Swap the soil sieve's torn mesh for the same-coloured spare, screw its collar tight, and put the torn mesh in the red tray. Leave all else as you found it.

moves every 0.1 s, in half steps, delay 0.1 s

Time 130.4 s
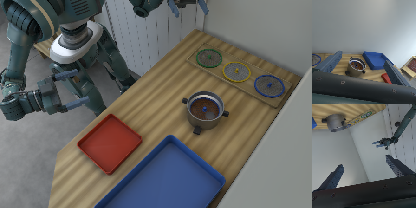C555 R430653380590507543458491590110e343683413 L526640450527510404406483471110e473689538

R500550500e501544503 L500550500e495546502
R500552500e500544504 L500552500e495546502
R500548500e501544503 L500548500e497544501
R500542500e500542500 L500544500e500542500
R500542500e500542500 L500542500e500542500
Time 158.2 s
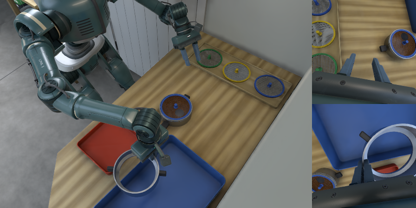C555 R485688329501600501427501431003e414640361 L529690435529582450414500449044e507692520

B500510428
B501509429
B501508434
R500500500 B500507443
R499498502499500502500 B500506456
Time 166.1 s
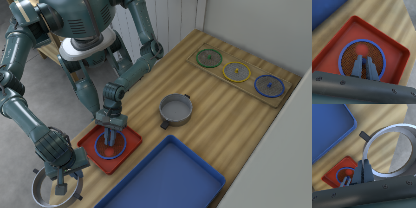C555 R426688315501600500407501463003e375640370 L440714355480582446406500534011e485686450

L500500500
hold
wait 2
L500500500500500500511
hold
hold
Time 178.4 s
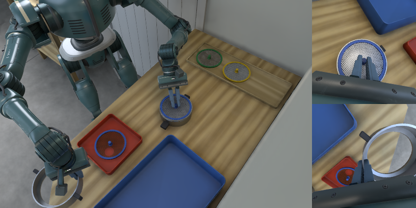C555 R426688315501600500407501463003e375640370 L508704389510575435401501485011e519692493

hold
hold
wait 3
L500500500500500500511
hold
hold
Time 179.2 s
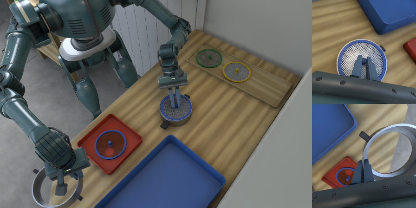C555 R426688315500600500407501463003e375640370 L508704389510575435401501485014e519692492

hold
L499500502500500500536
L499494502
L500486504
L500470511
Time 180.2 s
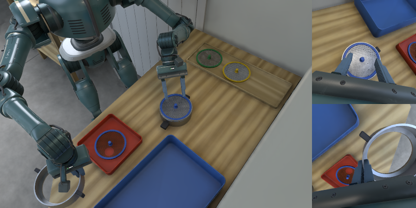C555 R427688318501600500409501459003e373640369 L507692393509575434401500486058e522688491

R534500562502470501500 L487478484491530505500
R537502568502468501500 L483494478489538506500
R540502569502466501500 L480506474486542507500
R540502569500466500500 L480510474486544507500
R540500569500466500500 L480508474486544507500
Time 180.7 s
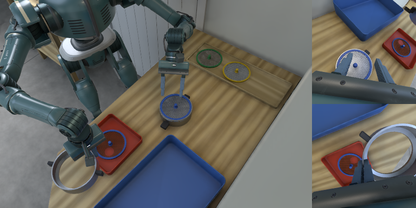C555 R436688332500600500421500438003e372641369 L503686389489570429401496511058e524686492

R538500568499468502500 L478506475486544507500
R539500566499468502500 L480508476486544507500
R539502566500466500500 L480508476486544507500
R538502568502466501500 L481508477486544507500
R538500568502466501500 L481508479486544507500
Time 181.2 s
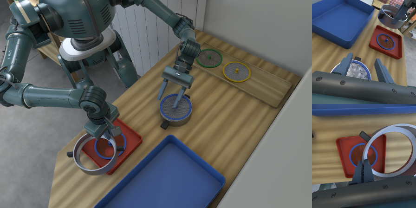C555 R448689352500600500447500415003e375642370 L497689382453558434416494554058e522687488

R540500569500466500500 L480508481486542507500
R538500568500468500500 L480508481486542507500
R534500562500470500500 L484508482487540505500
R530502552500474500500 L487506486490534504500
R523500538499480502500 L489504489492526503500
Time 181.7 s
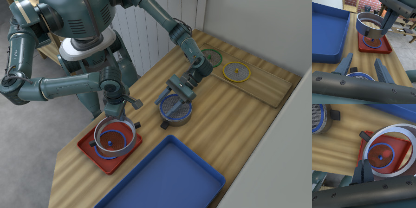C555 R458689370500600500474500403003e384643371 L492691377426547451444497583058e517685475

R515500526499488502500 L492502492495518502500
R507498514498494499500
L500502500498502499500
R500498500
R500498500500500500500 L500500500
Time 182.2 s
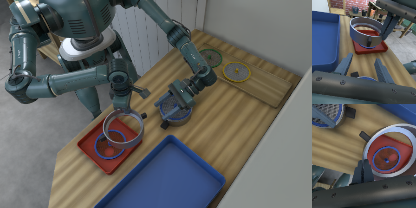C555 R461690376500600500485500401003e388643372 L491691375419544460456500590058e514682468

hold
R500500500 B500499505
B500498517
B500496532
B501494547
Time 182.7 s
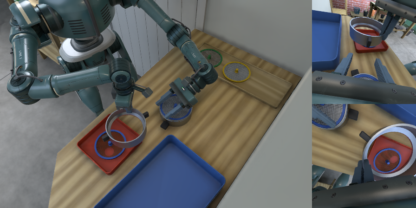C555 R465690378500600500488500401003e390643371 L494691377421544458453501588058e514682470

B501492558
B501491567
B501491571
B501491573
B501491571
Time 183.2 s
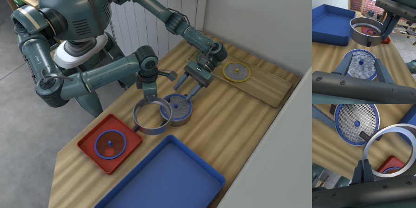C555 R486690391500600500512500401003e413643367 L514691397433544440434501575058e513682491

B500492565
B500493556
B501494544
B501496531
R501498498 B500498515
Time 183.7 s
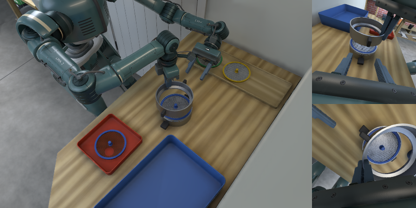C555 R501690406500600500531500405003e437643369 L527691418446544428420501560058e507682512

hold
hold
hold
hold
hold
L499508497
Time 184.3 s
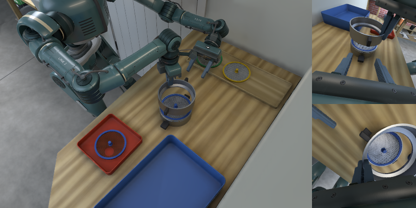C555 R503690408500600500533500406003e439643369 L529691420448544427419501558058e506682514

L497518497
L494534493
L491544490500502500500
L492550488
L494548489
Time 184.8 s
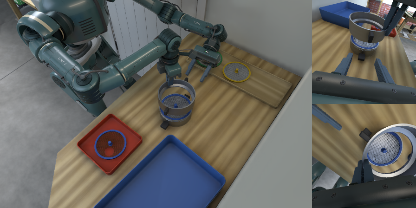C555 R503690408500600500533500406003e439643369 L528698419447544427419501559058e504684513

L495538491
L494526493
L497512497
hold
hold
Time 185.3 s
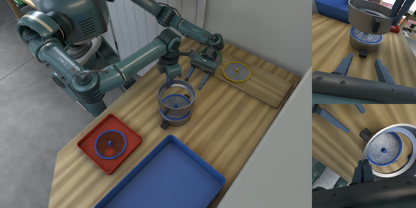C555 R503690408500600500533500406003e439643369 L526707417447544427419501559058e502686510

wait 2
R500504500 L497504497
R498512499 L495508491502502501500
R496522498 L488514482
R497526497 L482516475
R498528499 L479522472
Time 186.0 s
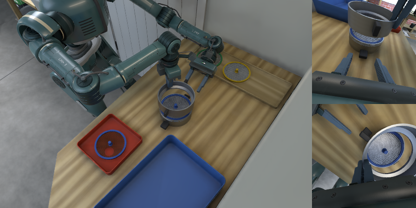C555 R502693408500600500533500406003e439644369 L525708414446544428420500560058e502685508

R500524500 L479522472
R500516500 L481518473
R500506500 L483514478
L487508484
L493504491
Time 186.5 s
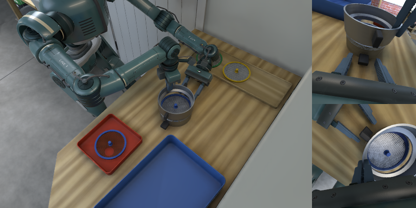C555 R502698407500600500533500406003e439647369 L520713407446544428420500560058e500687504

hold
hold
L500500500500500500460
L500500500500500500460
L500500500500500500460
L500500500500500500460
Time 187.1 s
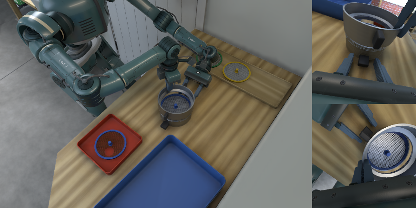C555 R502698407500600500533500406003e439647369 L519714406446544428420500560048e499687503

R500500500 L500500500500500500460
hold
hold
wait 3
R501500498
R499504497502500496500
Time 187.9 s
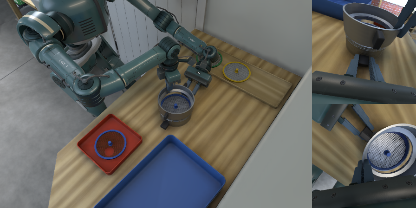C555 R502698407500600500533500406003e439647369 L519714406446544428420500560026e499687503

R499508497
R501508498
R502508501
R500510500
R500510500
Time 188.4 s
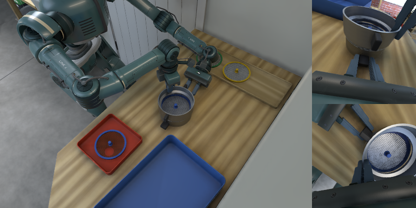C555 R502699407501600501533501406003e438648368 L519714406446544428420500560026e499687503

R500510500
R500508500
R498512499
R500500500 L500500500
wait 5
R500500500500502500500
R502500501500506500500
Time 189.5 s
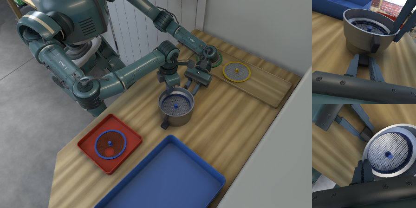C555 R502701407501600501533500406003e438649368 L519714406446544428420500560026e499687503

R512500503500522500500
R523502503498538499500
R535502500498558499500
R545502497498574499500
R550502489499584497500
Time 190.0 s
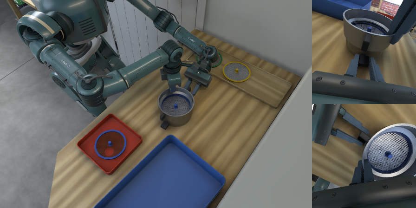C555 R507701408501600501507501400003e441649371 L519714406446544428420500560026e499687503

R551502482497588497500
R548502473496590498500
R544502467496590498500
R539502460496590498500
R533500453496590498500
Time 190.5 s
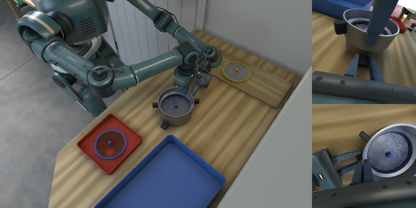C555 R519701403501600500433501426003e448648379 L519714406446544428420500560026e499687503

R524500449496590498500
R514500445494588498500
R506500444494588498500
R498500443496588500500
R489500443496590500500
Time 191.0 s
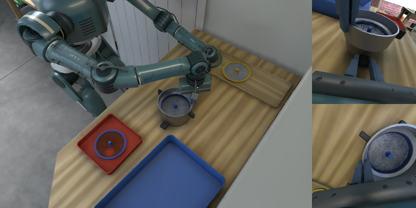C555 R525702392501600500400501490003e450648382 L519714406446544428420500560026e499687503

R481500447496590500500
R473500452496588500500
R466500457496588500500
R458502465497588501500
R453502472497588501500
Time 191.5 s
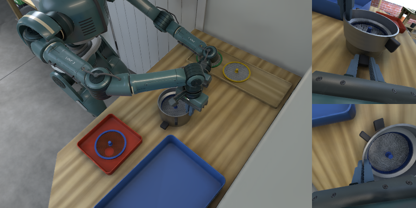C555 R519702378500600499432500573003e445649375 L519714406446544428420500560026e499687503

R449502481497588501500
R448502489497588501500
R447502497497588501500
R448502506497588501500
R450502516498588499500
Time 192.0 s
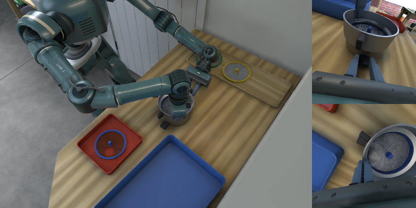C555 R506702373499600500507500600003e433651364 L519714406446544428420500560026e499687503

R451502523498588499500
R457502530498590499500
R463502536498590499500
R470502541498590499500
R476502546497590501500
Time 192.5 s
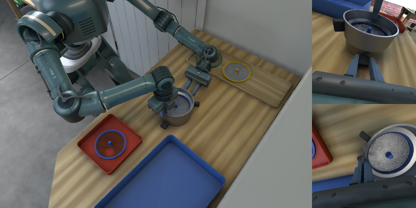C555 R494702380499600502578500563003e423654358 L519714406446544428420500560026e499687503

R485502550497590501500
R493502552498588499500
R503502554498588499500
R511502552497588501500
R515502546499580502500
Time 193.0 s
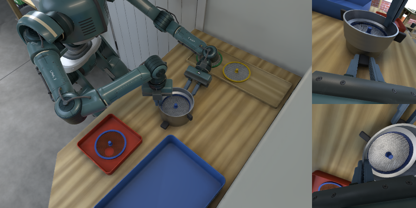C555 R490702392500600502600500494003e424657360 L519714406446544428420500560026e499687503

R518502536500568500500
R513502525500548500500
R509502515500530500500
R503502508500514500500
R501502503
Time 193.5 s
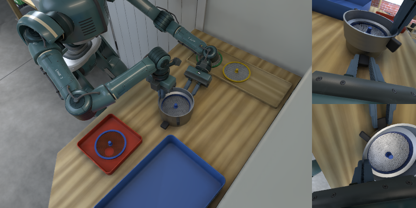C555 R494702402501600502578500437003e430659364 L519714406446544428420500560026e499687503

hold
hold
R500500500
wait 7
R500500500500500500510
hold
hold
hold
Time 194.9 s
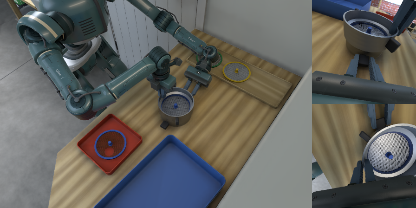C555 R494702402501600502577500436012e430659364 L519714406446544428420500560026e499687503

R500498500500500500509
R500492500
R500486500500498500500
R502476501500488500500
R504470500500472500500
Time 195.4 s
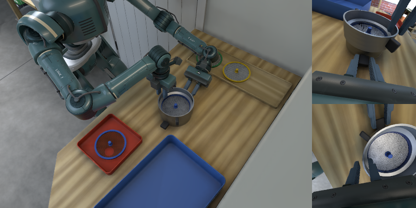C555 R494701402501600502577500436022e430658364 L519714406446544428420500560026e499687503

R508474501499446502500
R512482503501422503500
R514490504502404501500
R514496502502392501500
R516500504500386500500
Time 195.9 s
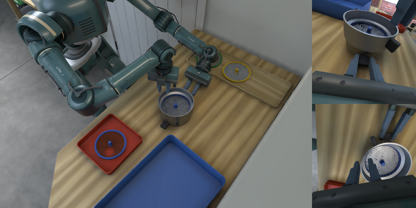C555 R497695402500600502599501486022e433654365 L519714406446544428420500560026e499687503

R516502504500386500500
R516500503500386500500
R516500503502386501500
R516500503502384501500
R516500503500384500500
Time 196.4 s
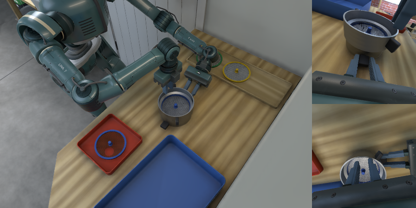C555 R501695403498600501561500579022e437651368 L519714406446544428420500560026e499687503

R516500503500386500500
R516500503500386500500
R516500503502386501500
R516500504501386503500
R516500504499386502500
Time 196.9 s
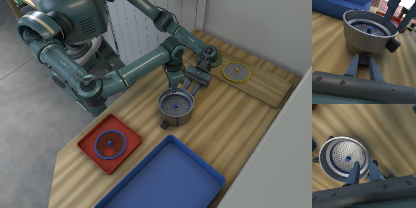C555 R505695404499600499462500592022e440649370 L519714406446544428420500560026e499687503

R517500505500384500500
R518500503502384501500
R516500503502386501500
R516500503502386501500
R516500504502386501500
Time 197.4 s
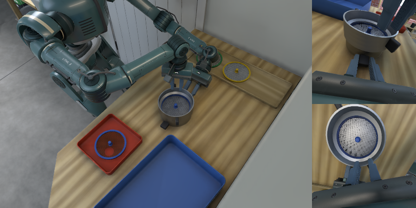C555 R510695405500600498401500513022e443647373 L519714406446544428420500560026e499687503

R517500505500386500500
R516502503500390500500
R514510502501402503500
R512520503501420503500
R507528503501446503500
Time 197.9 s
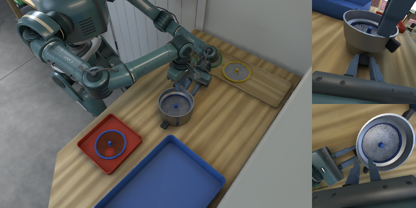C555 R514695406502600499430501429022e445646376 L519714406446544428420500560026e499687503

R502530501501470503500
R500524500499488502500
R499516502500496500478
R499508502
R500504500
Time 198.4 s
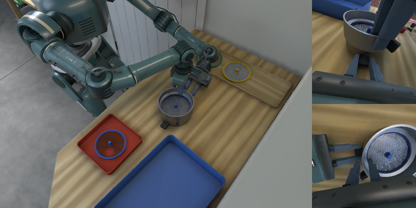C555 R515702406500600500459500409019e446649377 L519714406446544428420500560026e499687503

hold
hold
hold
hold
hold
R504500495499510502500
